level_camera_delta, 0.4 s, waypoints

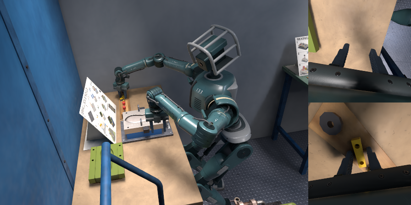R -318 1001 1611, 0 100 0, 94 0 -35, 33. L -45 818 980, 1 100 -1, 100 -1 2, 50. Base. Camera 1818, -5 55 83, 100 8 0

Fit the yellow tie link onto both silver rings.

R500500500500500500467 B500500500
